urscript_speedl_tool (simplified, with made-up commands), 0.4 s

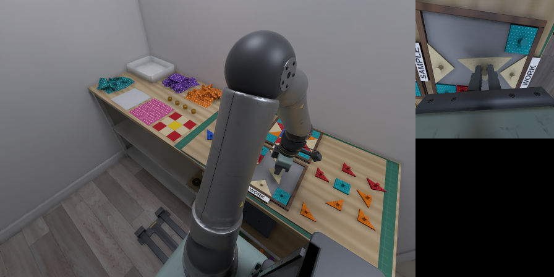R 283 598 396, -1 100 0, -43 -1 -90, 12. Base. Camera 1486, 0 72 69, 100 0 0

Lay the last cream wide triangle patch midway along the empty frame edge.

speedl(in_tool([0.144, -0.005, 0.045, 0.00, 0.00, 0.34]), a=5)
rq_move(255)
set_base([0.000, 0.000, 0.000])
